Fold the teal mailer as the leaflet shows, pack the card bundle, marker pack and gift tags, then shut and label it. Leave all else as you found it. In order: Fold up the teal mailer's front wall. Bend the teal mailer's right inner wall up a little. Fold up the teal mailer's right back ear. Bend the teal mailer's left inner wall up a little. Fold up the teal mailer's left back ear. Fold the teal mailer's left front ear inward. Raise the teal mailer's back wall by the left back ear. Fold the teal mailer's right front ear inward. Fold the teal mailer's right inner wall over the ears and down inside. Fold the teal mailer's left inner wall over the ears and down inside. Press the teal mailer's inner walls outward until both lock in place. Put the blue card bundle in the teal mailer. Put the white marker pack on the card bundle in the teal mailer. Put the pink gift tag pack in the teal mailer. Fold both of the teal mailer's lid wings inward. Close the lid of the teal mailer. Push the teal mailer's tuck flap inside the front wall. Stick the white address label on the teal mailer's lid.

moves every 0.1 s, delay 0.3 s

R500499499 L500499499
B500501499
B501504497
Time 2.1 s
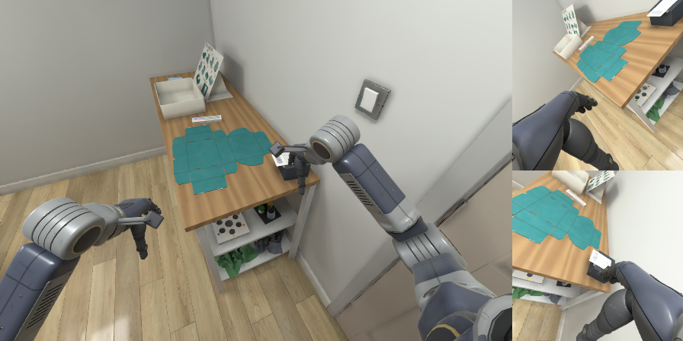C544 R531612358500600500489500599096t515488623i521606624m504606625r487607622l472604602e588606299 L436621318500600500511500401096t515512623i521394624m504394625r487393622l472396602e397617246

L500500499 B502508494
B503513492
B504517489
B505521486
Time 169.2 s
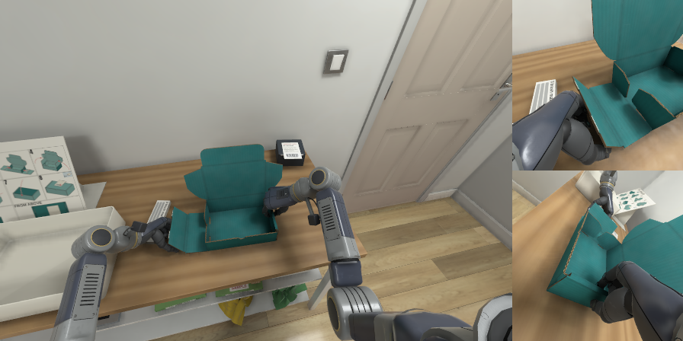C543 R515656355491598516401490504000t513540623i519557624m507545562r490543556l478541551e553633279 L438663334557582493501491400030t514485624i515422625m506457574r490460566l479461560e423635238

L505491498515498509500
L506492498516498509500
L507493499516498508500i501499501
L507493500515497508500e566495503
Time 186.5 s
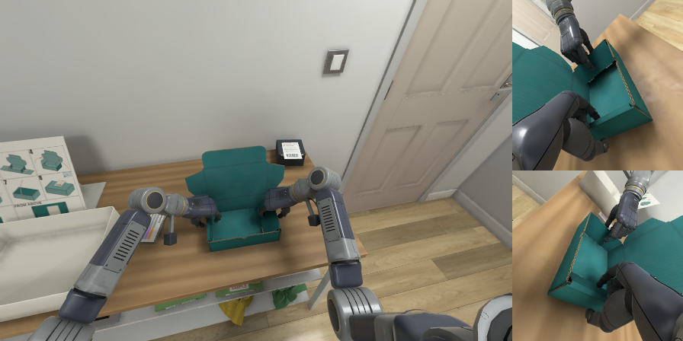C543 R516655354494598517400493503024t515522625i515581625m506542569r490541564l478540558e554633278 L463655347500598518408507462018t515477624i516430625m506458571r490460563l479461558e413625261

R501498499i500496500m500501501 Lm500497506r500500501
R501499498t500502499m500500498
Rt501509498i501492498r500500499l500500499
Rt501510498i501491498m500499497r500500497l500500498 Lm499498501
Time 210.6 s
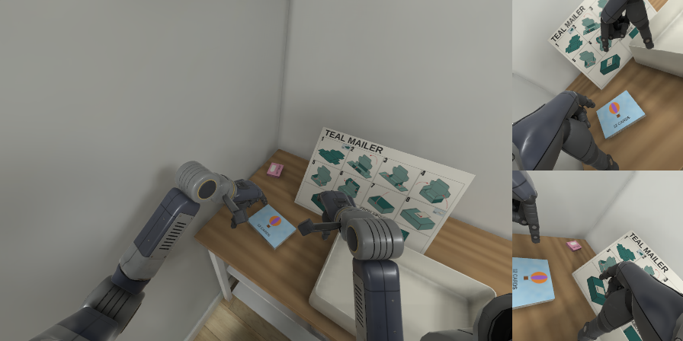C544 R548627334501597524502476597065t515492624i515601625m506544575r490540566l479539559e554639243 L498631339502600502425503434071t515512623i515395624m506456575r490460566l479460559e431624277

R531498497501504500500 L514513507
R531498497501505500500 L513513506
R528498498502504499500 L513513506
R517499498 L513513507
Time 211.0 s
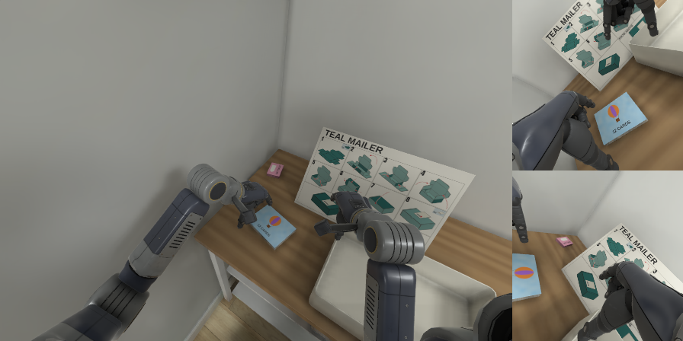C544 R560627334502597526508474596065t515492624i515601625m506544575r490540566l479539559e552639241 L503636342502600501425502434071t515512623i515395624m506456575r490460566l479460559e433624279

R505500498500501500500 L514512507
L513512506
L513513506
L513513507
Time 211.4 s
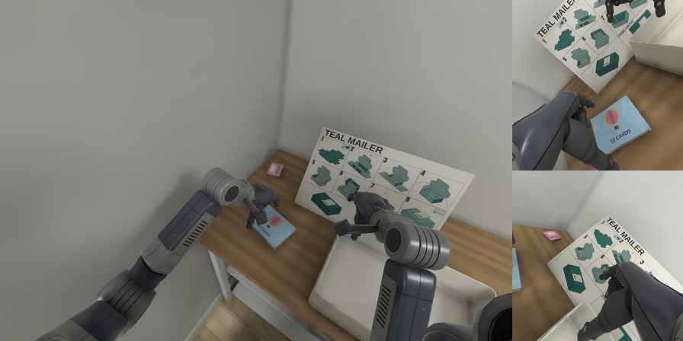C544 R568627333503596527512473595065t515492624i515601625m506544575r490540566l479539559e552639242 L509642345502600501425502434071t515512623i515395624m506456575r490460566l479460559e436623280

R500499499 L512512506
L508507503
hold
hold
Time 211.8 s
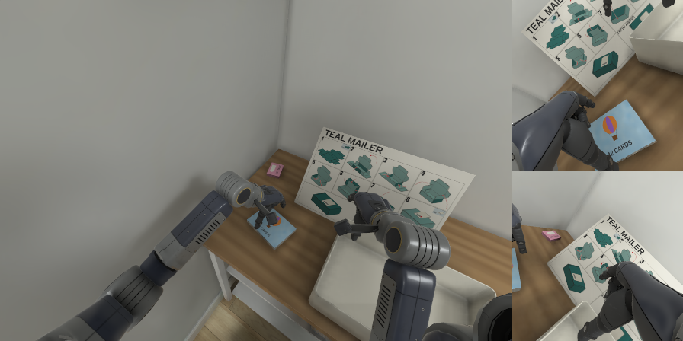C544 R568627333503596527512473595065t515492624i515601625m506544575r490540566l479539559e552639242 L515649349502600501425502434071t515512623i515395624m506456575r490460566l479460559e440622282

hold
hold
hold
hold
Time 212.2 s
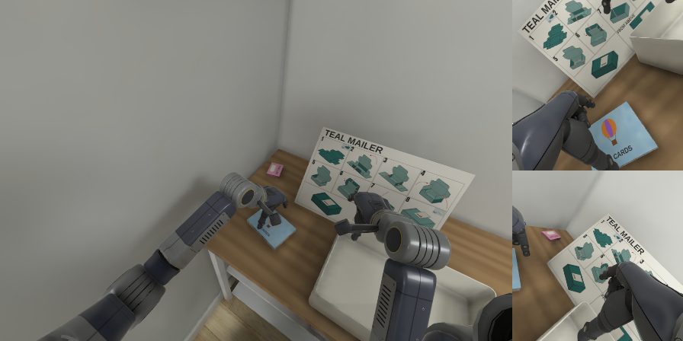C544 R568627333503596527512473595065t515492624i515601625m506544575r490540566l479539559e552639242 L516649349502600502425503434071t515512623i515395624m506456575r490460566l479460559e440622282

L499499498
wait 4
Li500499500
Lt500505499i501494498m499498507r500500502l500501501
Lt497513494i503487494m498485527r499496520l501502509
Lt500519488i505481488m497447539r497469544l498490533
Lt502519486i505482487m498424527r496428541l493452544
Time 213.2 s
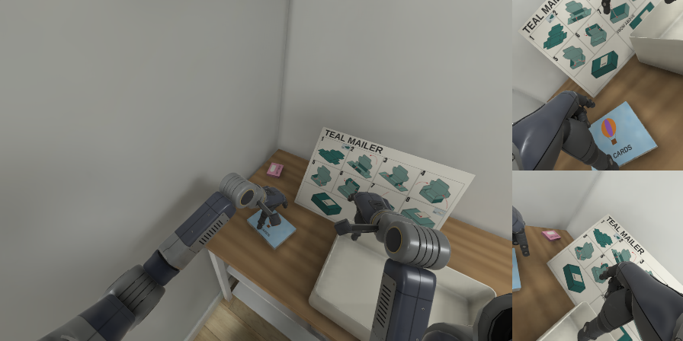C544 R568627333503596527512473595065t515492624i515601625m506544575r490540566l479539559e552639242 L515649349502600502425503434076t515514622i515392623m506455579r490460568l479461560e440623282

Lt500512489i503487489m500429505r497417518l489417517
Lt500505494i502493492r501441495l492426491
Lt500502497i501497497r502480493l497463482
Lr501491495l501491491
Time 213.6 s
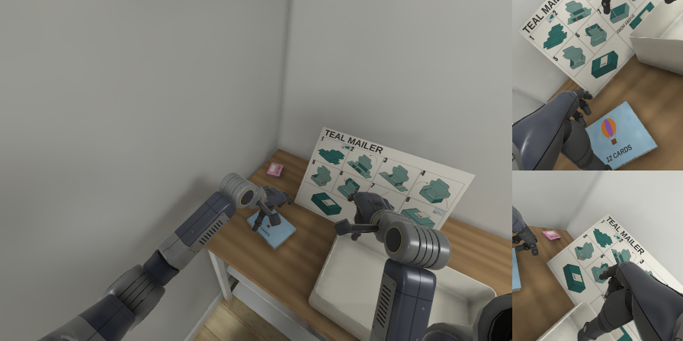C544 R568627333503596527512473595065t515492624i515601625m506544575r490540566l479539559e552639242 L515649349502600502425503434096t515535608i520372609m504377612r486385613l470398603e440622282

L499501499t500496505i500506506m500506506r500503504l503505505
L499505499t500488510i500513510m500512510r500509508l502505505
L499509499i500514510m500513510r500512509
L499511500t500489507i500507505m500506504r500505504l500505504
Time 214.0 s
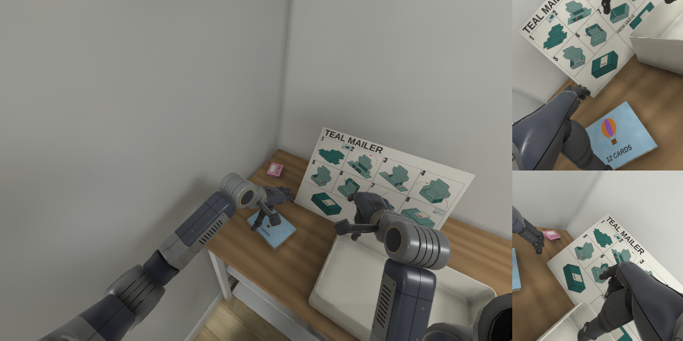C544 R568627333503596527512473595065t515492624i515601625m506544575r490540566l479539559e552639242 L515649349502600502425503434096t515535607i521371608m504371610r488372607l470380590e440623282

L499511500i500505504m500506504r500504503
L499511499i500503502
L499510499t500501500m500503501
L500510499t500507495m500501500
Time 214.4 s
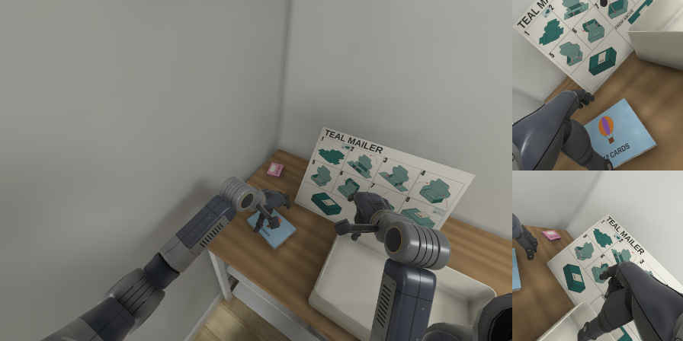C544 R568627333503596527512473595065t515492624i515601625m506544575r490540566l479539559e552639242 L515654349502600502425503434096t515522618i521384618m504383619r488383615l472388597e440624280

L500510499t500501499
L500511499t500494502i500503501m500501501
L499511499t500499500i500500501m500500501
L499510499t500498501i500499500
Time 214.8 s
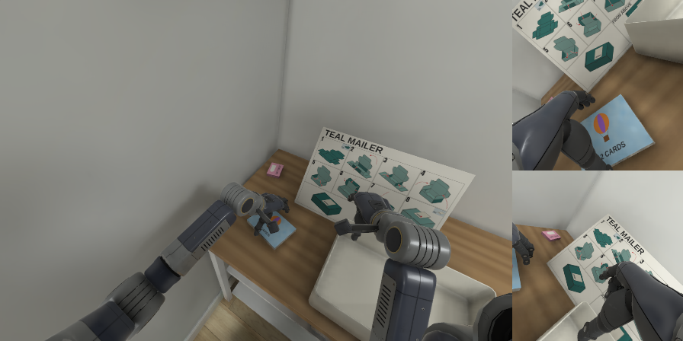C544 R568627333503596527512473595065t515492624i515601625m506544575r490540566l479539559e552639242 L515658349502600502425503434096t515525616i521387620m504386620r488385617l471389597e440625278

L499509499t500493503i500504502m500503501
Lt500501500i500500499m499500500
Lt500502499i500499499
Lt500503499i500500501m500501501r500502501l500502502
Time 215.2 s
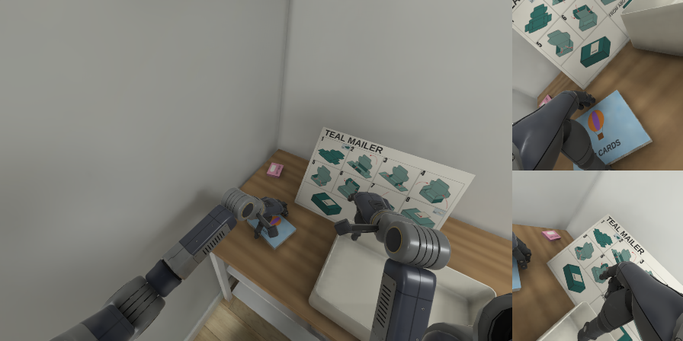C544 R568627333503596527512473595065t515492624i515601625m506544575r490540566l479539559e552639242 L515663349502600502425502434096t515519619i521388621m504386621r488385617l471389597e440626277

Lt500493504i500510505m500511504r500510505l501509506
Lt500489506i500512506m500513504r500512504l501510507
Lt500488505i500514503m500512502r500511503l501510506
Li500498499m500511500r500511501l500507504
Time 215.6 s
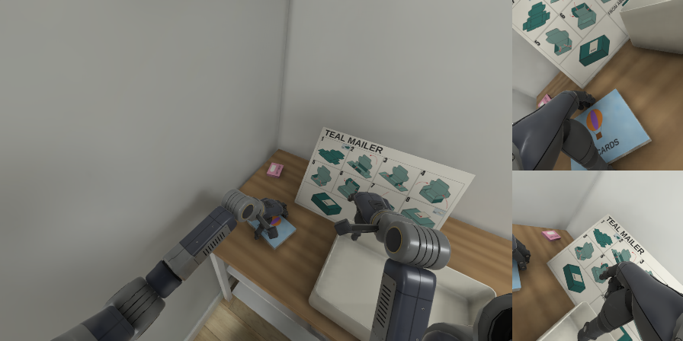C544 R568627333503596527512473595065t515492624i515601625m506544575r490540566l479539559e552639242 L515664349502600502425503434096t515519619i521390622m504390623r488388619l472391599e440626277

Lt500490503i500501500m500502500r500503500l500502501
L500500499t500476505i500506502m500503501r500503501
Lt500464505i499515504m501507501r500505501
Lt500465504m501510501
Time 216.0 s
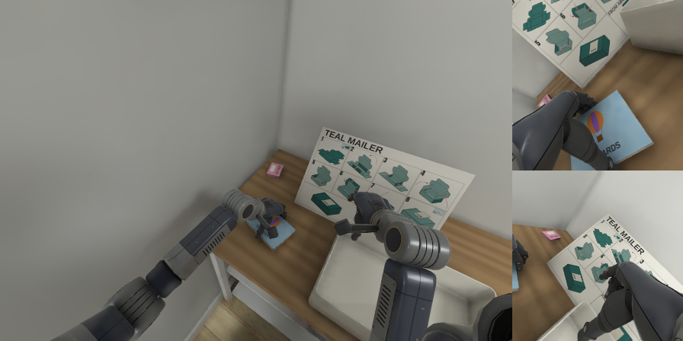C544 R568627333503596527512473595065t515492624i515601625m506544575r490540566l479539559e552639242 L515663349502600502425502434096t515515622i521395624m504398625r488399621l472402605e440626277

Lt500462504i499521504m501517500l500501501
Lt500463504l500502501
hold
Lm500515500
hold
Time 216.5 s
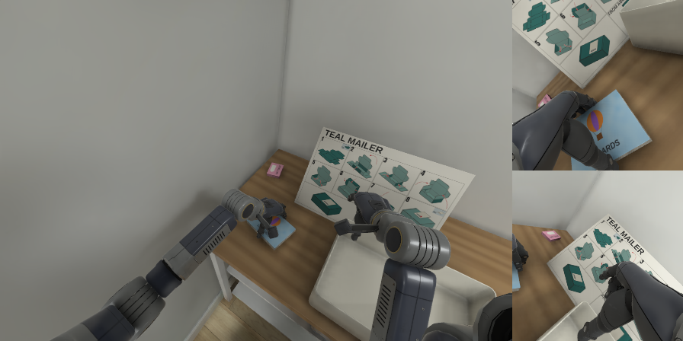C544 R568627333503596527512473595065t515492624i515601625m506544575r490540566l479539559e552639242 L515663349502600501425502434096t515512623i521397625m504398625r487397621l473403606e441626277

hold
L499498499
L499492499
L500481500501501499500t499462504i500519504m501515500
L499470499501503500500e496491511
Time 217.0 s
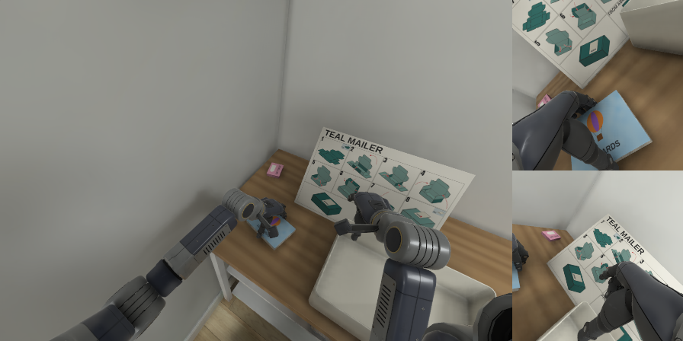C544 R568627333503596527512473595065t515492624i515601625m506544575r490540566l479539559e552639242 L515663349502600501425502434096t515512623i521397625m503398625r487398621l473404607e441626277

L496466495500503500500e493491510
L491467489500503500500
L486471484500504500500t498463504r501507501
L484475480500504500500
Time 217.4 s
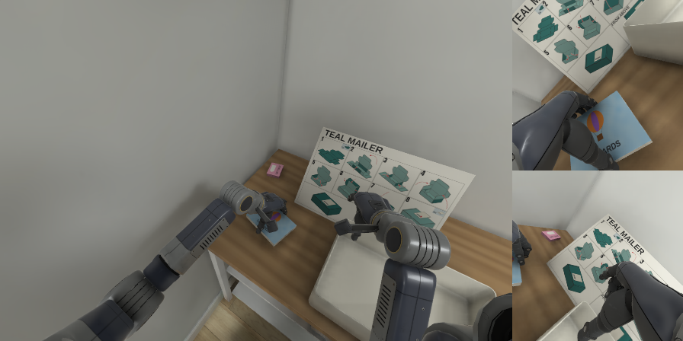C544 R568627333503596527512473595065t515492624i515601625m506544575r490540566l479539559e552639242 L514652348502600502423503436096t515512623i521397625m503398625r487398621l473404607e439623280

L482478477500504500500
L481479476500504500500
L481479477499504500500
L482480477499503500500
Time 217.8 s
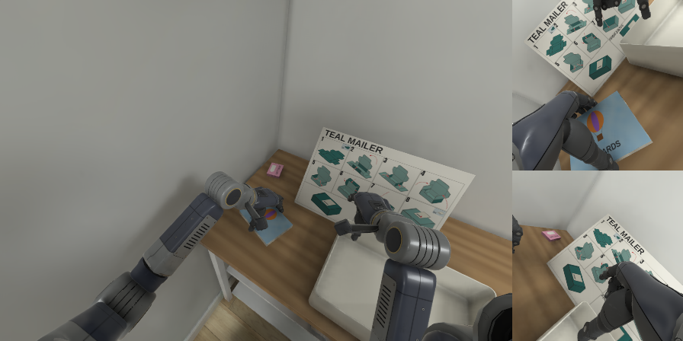C544 R568627333503596527512473595065t515492624i515601625m506544575r490540566l479539559e552639242 L507640339502600502419503442096t515512623i521397625m503398625r488398621l473404607e434625277

L487486483500502500500
hold
hold
hold
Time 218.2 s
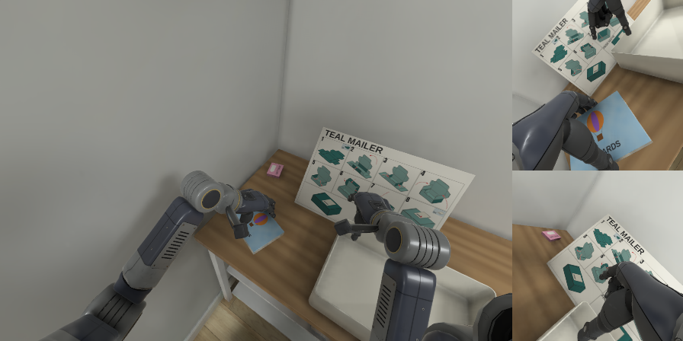C544 R568627333503596527512473595065t515492624i515601625m506544575r490540566l479539559e552639242 L500633331503600502417504445096t515512623i521397625m503398625r488398621l473404607e431626274

hold
hold
hold
R499499498
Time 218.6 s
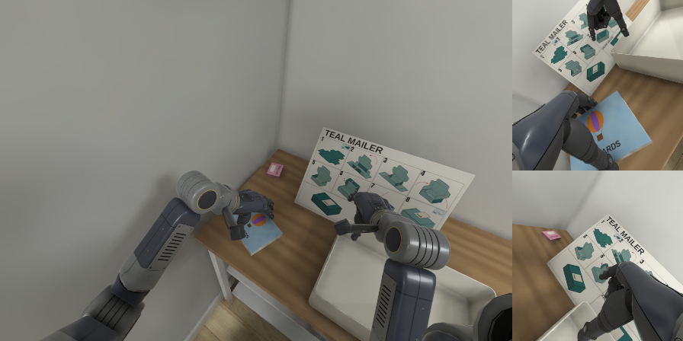C544 R568627333503596527512473595065t515492624i515601625m506544575r490540566l479539559e552639242 L500633331503600502417503445096t515512623i521397625m503398625r488398621l473404607e431626274

Lt497464504
hold
hold
hold
hold
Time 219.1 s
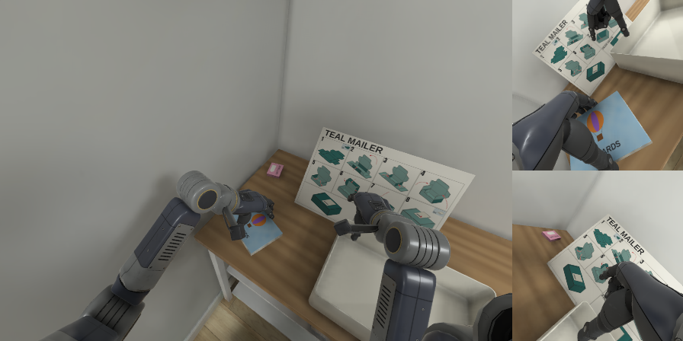C544 R568627333503596527512473595065t515492624i515601625m506544575r490540566l479539559e552639242 L500633331503600502417503445096t514512623i521397625m504398625r488398621l473404607e431626274

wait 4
Lt500464504i499518503r501508502
hold
hold
Lr501506501
hold
hold
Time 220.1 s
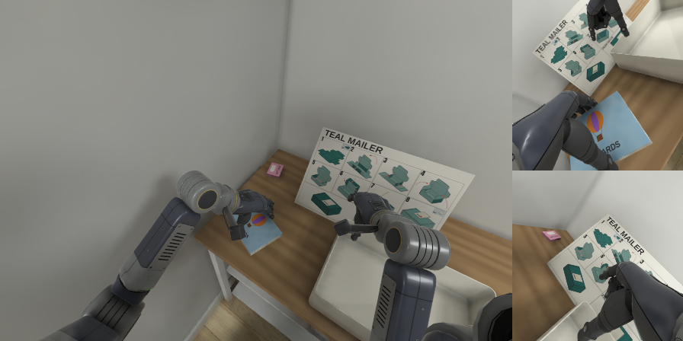C544 R568627333503596527512473595065t515492624i515601625m506544575r490540566l479539559e552639242 L500633331503600502417503445096t514512623i521397625m504398625r488398622l473404607e431626274

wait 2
Re504501500
Re506500498
Re508500497
Re514500496
hold
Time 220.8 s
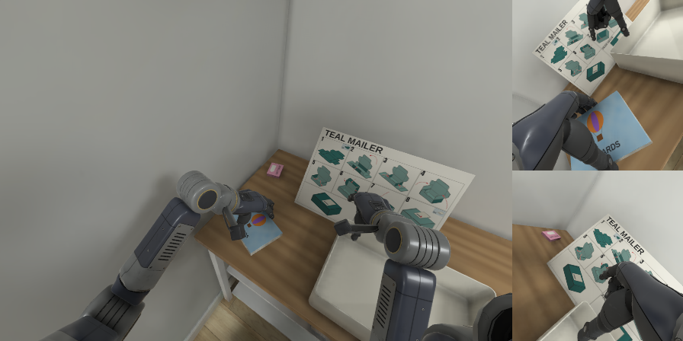C544 R568627333503596527512473595065t515492624i515601625m506544575r490540566l479539559e552639242 L500633331503600502417503445096t514512623i521397625m504398625r488398622l473404607e431626274

Re541497490
Re559494488
Re574490489
Re583484494
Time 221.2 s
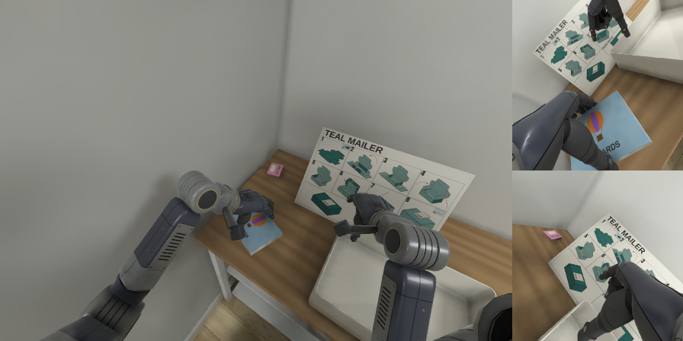C544 R567628332502597525512475596065t515492624i515601625m506544575r490540566l479539559e554639239 L501633331503600502417503445096t514512623i521397625m504398625r488398622l473404607e431626274

Re582479499
Re557481502
Lt501465505i499517504m501515501r500506501
hold
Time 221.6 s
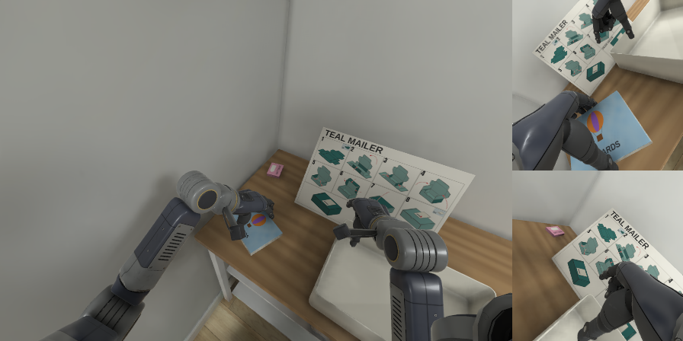C544 R568627333504596526512473596065t515492624i515601625m506544575r490540566l479539559e580634235 L500633331503600502417503445096t514512623i521397625m504398625r488398622l473404607e431626274

hold
hold
hold
R500497499e502497500 L500496499
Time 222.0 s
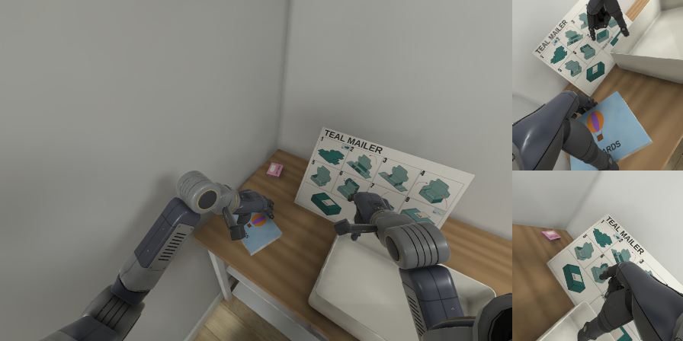C544 R568627333503596527512473595065t515492624i515601625m506544575r490540566l479539559e584632235 L500633331503600502417503445096t515513623i521398625m504399626r488399622l473404607e431626274

R500489499e502489500 L499488499e498488503
R499481498e500482500 L499480499t499464505i499516503m501513500e498480503
R499477498e500479501 L499477499e500477502
R499477499e500479502 L499477498e501478502
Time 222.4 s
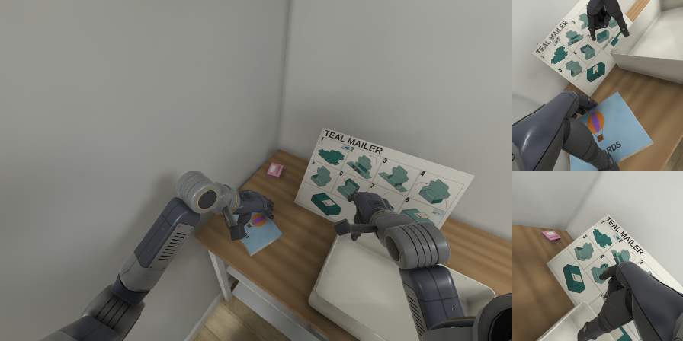C544 R568626333503596527512473595065t515492624i515601625m506544575r490540566l479539559e585631235 L500633331502600502417503445096t515514623i521398625m504399626r488399622l473404607e430626274

R499481499e499480499 L500481499e500480500
R500489499e499487498 L500489499e500487499
Le501496500
L499499499i499514503
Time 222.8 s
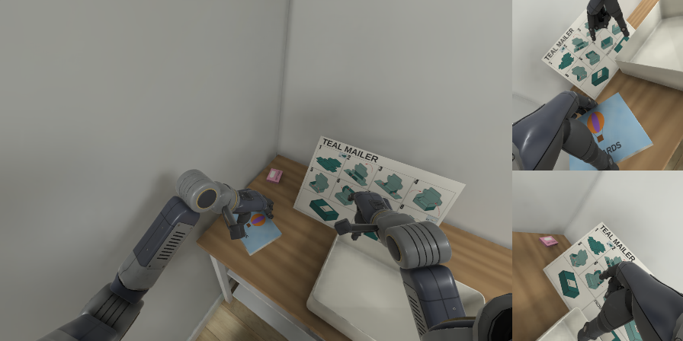C544 R568626333503596527512473595065t515492624i515601625m506544575r490540566l479539559e585631235 L500632331502600502417503445096t515514622i521398625m504399626r488399622l473404607e430626274

hold
hold
hold
B500500505
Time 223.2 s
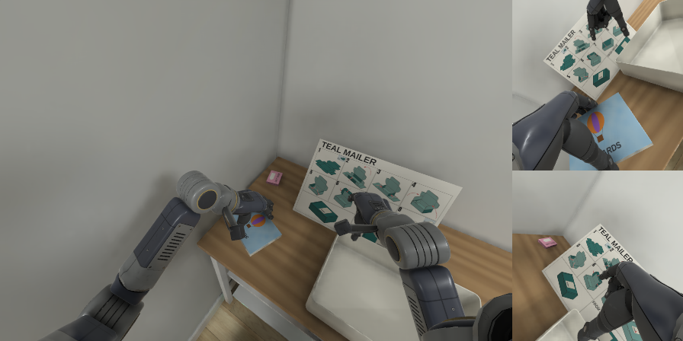C544 R568626333503596527512473595065t515492624i515601625m506544575r490540566l479539559e585631235 L500633331502600502417503445096t515514622i521398625m504399626r488399622l473404607e430626274

B500500518
B500500536
B500500551
B500500558
B500500558
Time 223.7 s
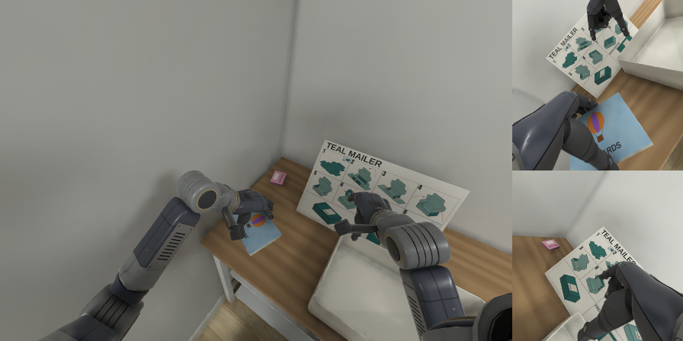C544 R568627333503596527512473595065t515492624i515601625m506544575r490540566l479539559e584631233 L500633331502600502417503445096t515514622i521398625m504399626r488399622l473404607e431626275

B500500551
B500500538
B500500520
hold
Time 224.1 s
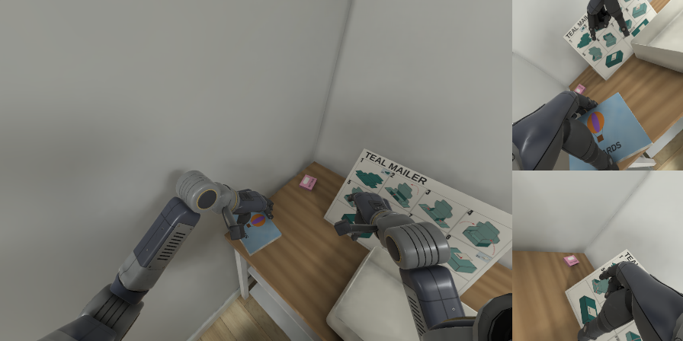C544 R568626333503596527512473596065t515492624i515601625m506544575r490540566l479539559e585631235 L500633331503600502417503445096t515514622i521398625m504399626r488399622l473404607e431626274

hold
hold
hold
hold
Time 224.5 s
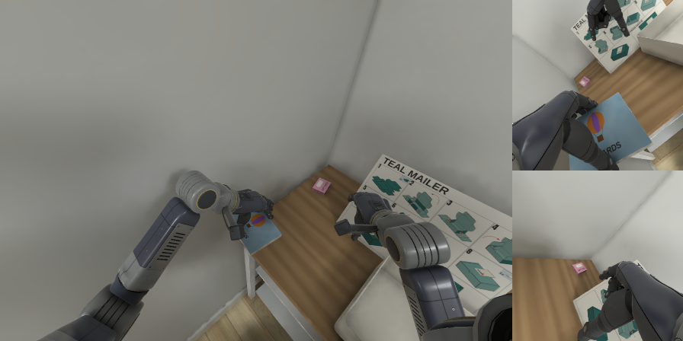C544 R568626333503596527512473595065t515492624i515601625m506544575r490540566l479539559e585631235 L500633331503600502417503445096t515514622i521398625m504399626r488399622l473404607e430626274

hold
Re483508503
Re468514505
Re463513506
Re463511507
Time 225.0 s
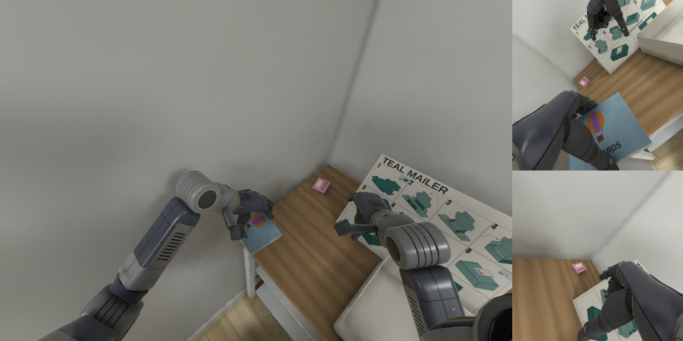C544 R568626333503596527512473595065t515492624i515601625m506544575r490540566l479539559e581633235 L500633331502600502417503445096t515514622i521398625m504399626r488399622l473404607e430626274

Re463509508
Re463507509
Re465504509
Re472502508
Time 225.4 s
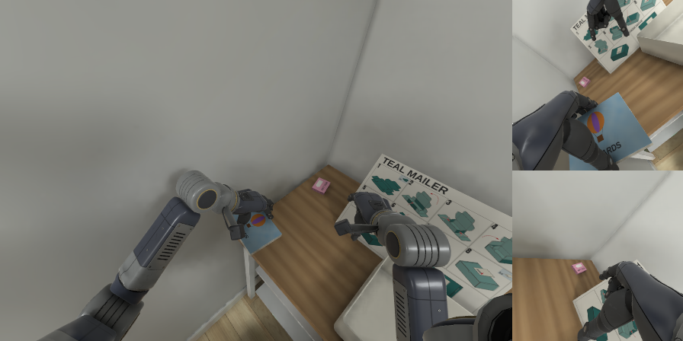C544 R568626333503596527512473595065t515492624i515601625m506544575r490540566l479539559e565638238 L500633331502600502417503445096t515514622i521398625m504399626r488399622l473404607e430626274

R499503505500501500500t500499500i500501500e467501513
R499508519501504501500e456499523 Lt499463505i500513503r501505501
R499510530501506501500e456495528
R498512533501506501500e464493527
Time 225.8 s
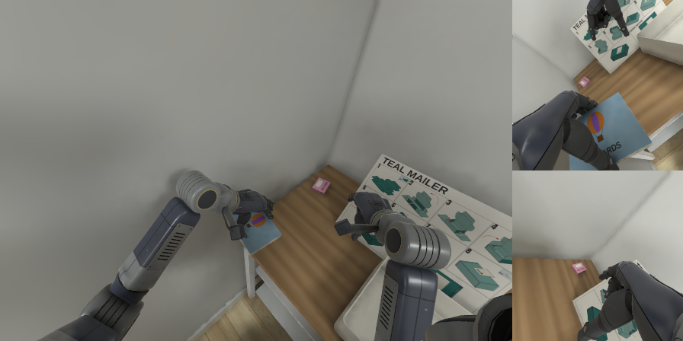C544 R568627334503596527512473595066t515492624i515602625m506544575r490540566l479539559e551639243 L500633331502600502417503445096t515514622i521398625m504399626r488399622l473404607e430626274

R499512533502506501500e472492523
R499512533502506501500
R500512532501506501500
R501513532501506501500
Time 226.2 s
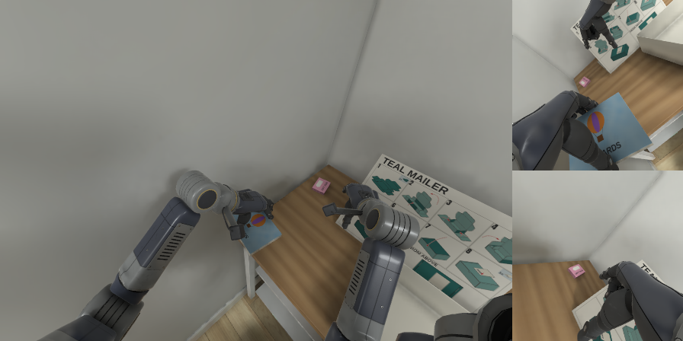C544 R568633350504596528522472593067t515491624i515602625m506544575r490540566l479539559e534636254 L500633331503600502417503445096t515514622i521398625m504399626r488399622l473404607e431626274

R501514532502507501500
R501514532502507501500
R502514532502506501500
R504514532502506501500
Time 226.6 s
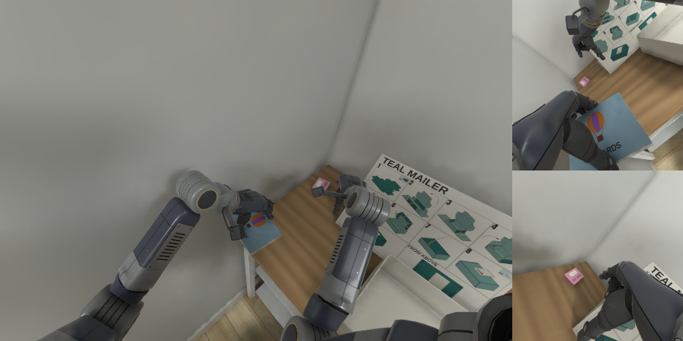C544 R568638364505596529531471591067t515492624i515602625m506544575r490540566l479539559e526632264 L500633331503600502417503445096t515514622i521398625m504399626r488399622l473404607e431626274

R505515531502507501500e491485525
R504516531502507502500
R504516531501506502500
R505516531501506501500
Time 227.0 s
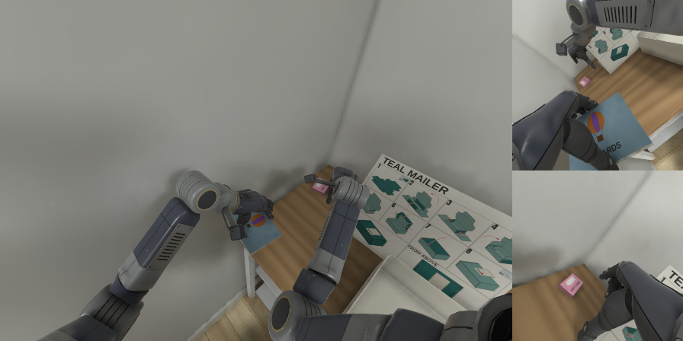C544 R570645378506595530539470587067t515492624i515602625m506544575r490540566l479539559e522626275 L500633331503600502417503445096t515514622i521398625m504399626r488399622l473404607e431626274

R506516531502507501500
R505516530502507501500
R505516530501507502500
R505517530501507502500
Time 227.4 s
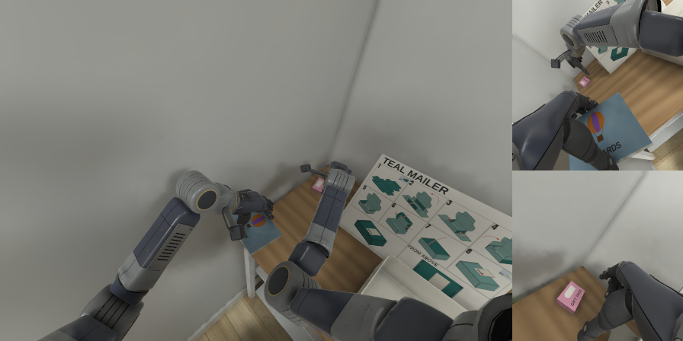C544 R572651393507595531548470582067t515492624i515602625m506544575r490540566l479539559e521619286 L500633331503600502417503445096t515514622i521398625m504399626r488399622l473404607e431626273

R504513524502505501500 Lt500463505i499513503m500513500r500506501
R501507511
hold
hold
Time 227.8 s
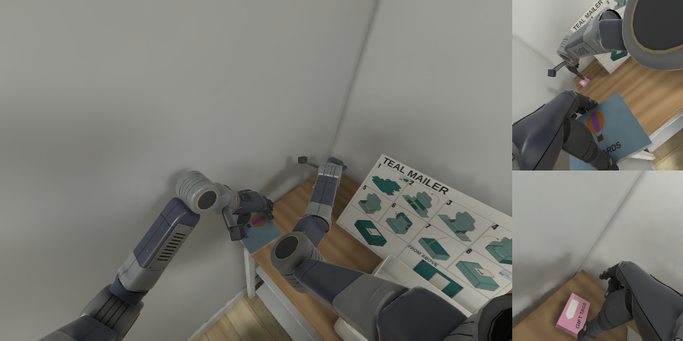C544 R574658406508595532556469577067t515492624i515602625m506544575r490540566l479539559e525611297 L500633331503600502417503445096t515514622i521398625m504399626r488399622l473404607e431626273

hold
hold
hold
hold
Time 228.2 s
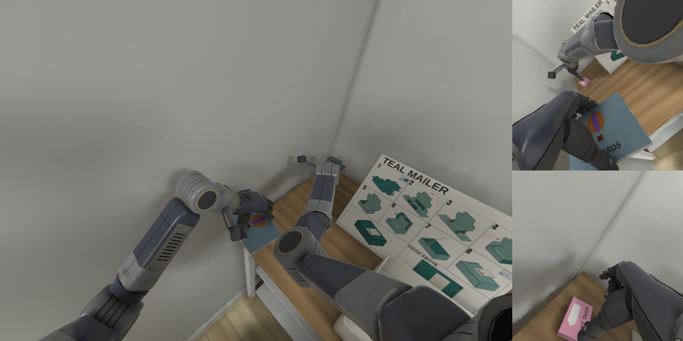C544 R574658407508594532556469577067t515492624i515602625m506544575r490540566l479539559e526611298 L500633331503600502417503445096t515514622i521398625m503399626r488399622l473404607e431626273

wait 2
R500507498500501500500t500503501i500497501
R500516497t500512503i500488503m500500498r500500498l500500499
R500519497500501501500t500505501i500495501m500500499r500499500l500499500
R500517498500502501500t501513502i501487502m500500497r500500498l500500498e505501502
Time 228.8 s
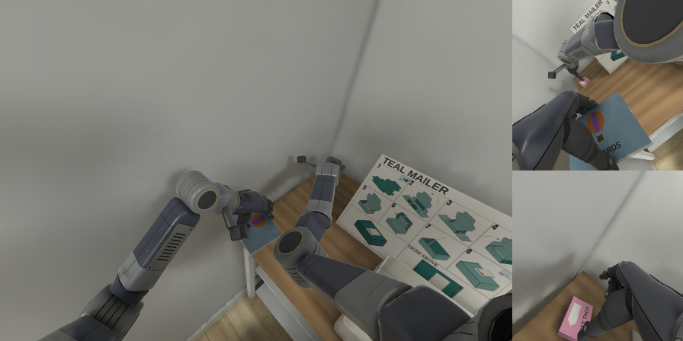C544 R574660407508594532557469576066t515492624i515602625m506544575r490540566l479539559e526612298 L500633331503600502417503445096t515514622i521398625m503399626r488399622l473404607e431626273

R500516498500501500500t501521502i501480502m500500497r500500497l501500497e505500502
R499515498t500493498i500509498m500500501r500500501l500500501
R500513498t500496499i500509498m500500501r500500501l500500501
R500515497t501501500i500502500m500500498r500501499l500501499
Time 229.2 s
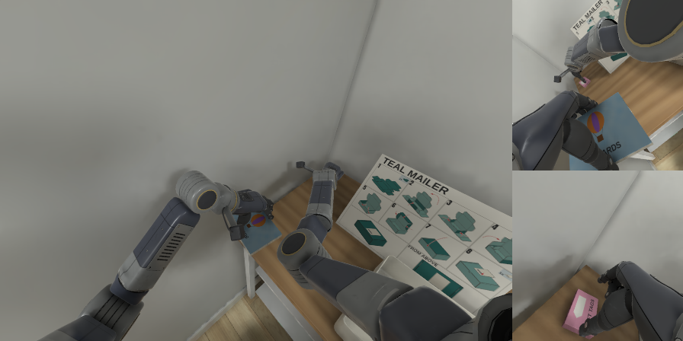C544 R574668407508594532558470576041t515507627i516583629m506544572r490540564l479539557e528613298 L500633331503600502417503445096t515514622i521398625m503399626r488399622l473404607e430626273

R500516496t501515500i501481501r500500497l501501497
Rt502520498i501477499m500500497r500500497
Rt503518498i501482498m500500497r500500497l501501498
Rt500488498i498512498m500499504r500500502l500500502 Lt500462505i499512503
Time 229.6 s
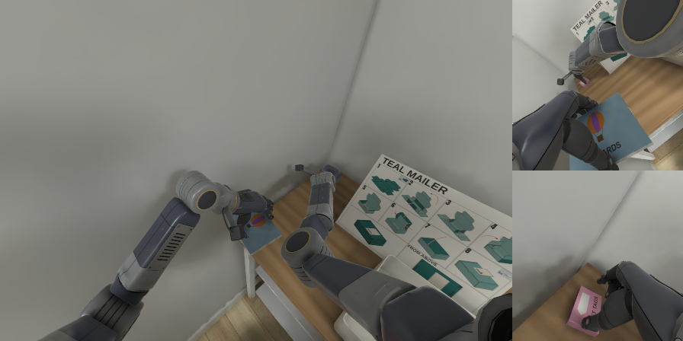C543 R574670409508594532558470576036t513512627i516582629m506544570r490540563l479540556e531613301 L501633332503600502417503445096t515514622i521398625m503399626r488399622l473404607e431626275

Rt499483499i499510498m500500505l500500502
R501506495t498477500i499508498m500500505
Rt498478500r500500502l500500502
Rt497477501r500500502
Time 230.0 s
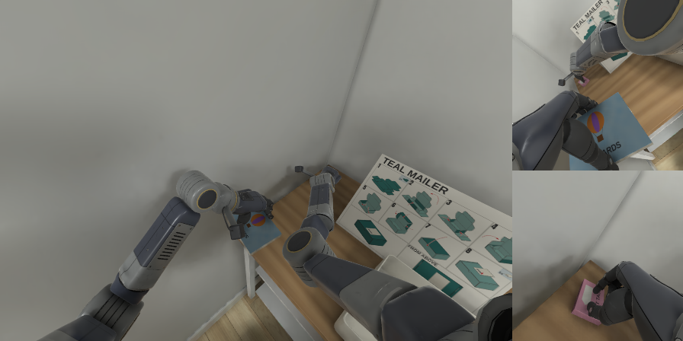C544 R574672408508594532558470576013t517531623i516575627m506543571r490540562l479540556e531613299 L500633331503600502417503445096t515513623i521398625m503399626r487399622l473404607e431626274

Rt497477501
R500506496t497479502l500499501
R500503495t497479502
R500497495t498480501
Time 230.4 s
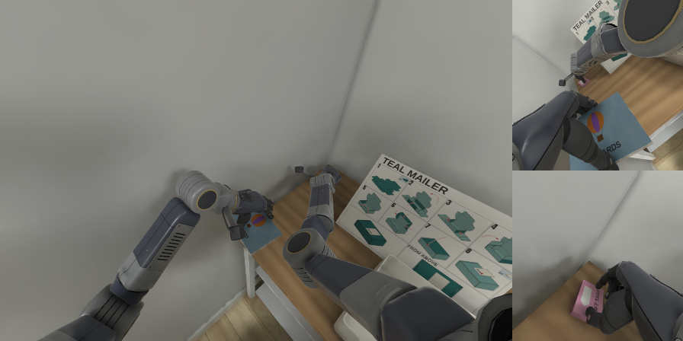C544 R574671408508594533558469575023t516522622i515577625m506543574r490540565l479540559e531614299 L500633331503600502417503445096t515513623i521397625m503399626r487399622l473404607e431626274

R500480493
R499459491t501505501
R495458477t501514501
R492466464t501514501
